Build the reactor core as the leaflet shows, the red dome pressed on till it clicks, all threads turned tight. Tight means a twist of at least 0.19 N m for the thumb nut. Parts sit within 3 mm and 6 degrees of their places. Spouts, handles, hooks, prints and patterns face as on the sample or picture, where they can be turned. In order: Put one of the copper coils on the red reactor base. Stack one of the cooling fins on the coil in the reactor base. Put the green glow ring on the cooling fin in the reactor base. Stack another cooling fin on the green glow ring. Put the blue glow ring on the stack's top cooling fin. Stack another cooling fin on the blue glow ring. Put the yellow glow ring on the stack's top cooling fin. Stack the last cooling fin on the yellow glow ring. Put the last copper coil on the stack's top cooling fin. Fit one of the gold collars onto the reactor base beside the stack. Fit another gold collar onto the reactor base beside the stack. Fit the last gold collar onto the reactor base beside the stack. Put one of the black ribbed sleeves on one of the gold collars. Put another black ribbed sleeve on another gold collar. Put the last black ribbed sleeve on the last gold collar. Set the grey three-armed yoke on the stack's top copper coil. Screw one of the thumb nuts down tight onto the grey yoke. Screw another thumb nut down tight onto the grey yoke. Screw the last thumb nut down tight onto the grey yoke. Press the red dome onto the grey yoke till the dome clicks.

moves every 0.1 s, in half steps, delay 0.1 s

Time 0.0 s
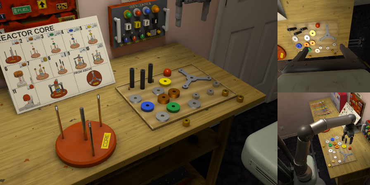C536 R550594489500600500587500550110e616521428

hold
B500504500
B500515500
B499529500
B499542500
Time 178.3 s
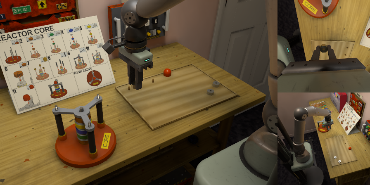C536 R494621425500600500435500576025e570521399

R410476455501466502500
R408480456501466502500
R408484456500466500500
R408488456500466500500
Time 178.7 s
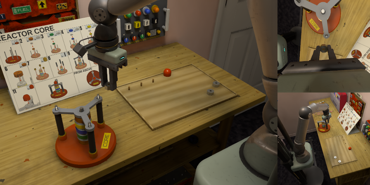C536 R474617415501600500417500556025e558526403

R408492456498468501500
R408494454499470503500
R408500454501474502500
R418506459501484502500
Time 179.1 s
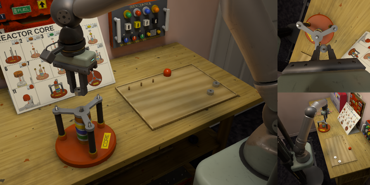C536 R454615404500600500407500536025e542536405

R431512467500492500500
R457516479
R477518489
R492510496
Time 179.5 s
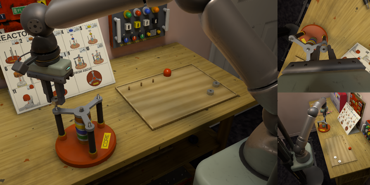C536 R443619399501600500405501532025e532543403

hold
hold
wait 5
R500502500
R502506499
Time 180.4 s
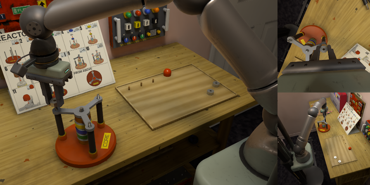C536 R443619399500600500405500532025e532543403

R502510499
R500510500
R500512500
R500512500
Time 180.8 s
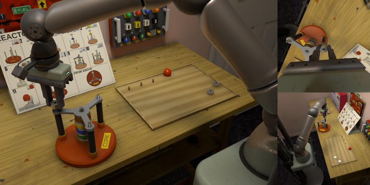C536 R443621398500600500405500532025e531544403

R500510500
R500508500
hold
R501506502
R500500500
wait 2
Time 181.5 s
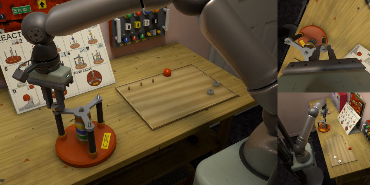C536 R443622398500600500405500532025e531544404

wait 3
R501500502500526500500
R501500502500556500500
R500500500500580500500
R500500500500596500500
